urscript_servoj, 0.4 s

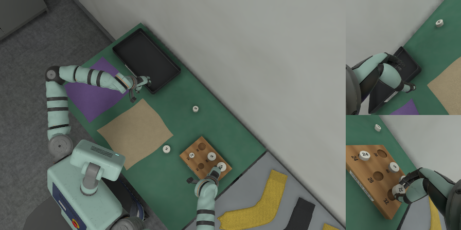R joints 137 98 -111 120 -114 59 -152, 571 -282 68, 1 1 -100, 98 20 1, 24, tips 13 22 104, 19 59 105, 3 59 105. L joints 119 86 -81 114 101 -83 84, 602 239 101, 0 0 -100, -100 0 0, 50, tips 13 -8 105, 18 -70 105, 3 -71 105. Torso joints 73. Base. Camera 284 -317 1555, 22 23 -95, 75 -66 1
servoj([2.3971, 1.7078, -1.9308, 2.1007, -1.9923, 1.0325, -2.6451]) # right
rq_move(178) # right
set_thumb([0.013, 0.022, 0.104]) # right
set_index([0.019, 0.059, 0.105]) # right
set_middle([0.003, 0.059, 0.105]) # right
servoj([2.0805, 1.4978, -1.4136, 1.9908, 1.7682, -1.4468, 1.4599]) # left
rq_move(96) # left
set_thumb([0.013, -0.008, 0.105]) # left
set_index([0.018, -0.070, 0.105]) # left
set_middle([0.003, -0.071, 0.105]) # left
set_torso([0.073])
set_base([0.000, 0.000, 0.0000])

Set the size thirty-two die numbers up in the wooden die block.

servoj([2.3775, 1.7228, -1.9375, 2.1235, -2.0131, 1.0187, -2.6356]) # right
rq_move(226) # right
set_thumb([0.015, 0.041, 0.098]) # right
set_index([0.017, 0.044, 0.101]) # right
set_middle([0.003, 0.053, 0.103]) # right
servoj([2.0809, 1.4977, -1.4137, 1.9916, 1.7677, -1.4480, 1.4611]) # left
rq_move(94) # left
set_index([0.018, -0.069, 0.105]) # left
set_middle([0.003, -0.071, 0.106]) # left
set_base([0.000, 0.000, -0.0001])
